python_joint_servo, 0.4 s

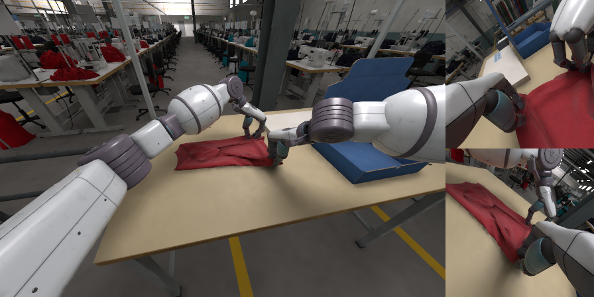R joints -25 105 55 134 59 -58 59, 622 -291 38, 0 -1 -100, 99 14 0, 0, tips 19 48 153, 30 63 155, 5 61 154. L joints 111 0 -68 61 88 -70 -35, 814 -277 24, 0 -1 -100, -1 100 -1, 12, tips 21 -41 153, 30 -74 154, 6 -75 154. Torso joints 291. Base. Camera 258 -17 431, 76 -15 -63, -20 -98 0
right.servo_j([-0.432, 1.825, 0.954, 2.331, 1.027, -1.013, 1.038])
right.gripper.move(0.000)
right.move_thumb(0.019, 0.048, 0.153)
right.move_index(0.030, 0.063, 0.155)
right.move_middle(0.005, 0.061, 0.154)
left.servo_j([1.941, 0.007, -1.187, 1.070, 1.531, -1.229, -0.616])
left.gripper.move(0.012)
left.move_thumb(0.021, -0.041, 0.153)
left.move_index(0.030, -0.074, 0.154)
left.move_middle(0.006, -0.075, 0.154)
torso.move(0.291)
base.move(0.000, 0.000, 0.000)

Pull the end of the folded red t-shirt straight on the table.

right.servo_j([-0.446, 1.818, 0.995, 2.299, 1.069, -1.010, 0.991])
right.move_thumb(0.025, 0.081, 0.139)
right.move_index(0.028, 0.040, 0.144)
right.move_middle(0.007, 0.052, 0.149)
left.servo_j([1.939, 0.006, -1.191, 1.067, 1.528, -1.229, -0.619])
left.gripper.move(0.013)
left.move_thumb(0.021, -0.042, 0.153)
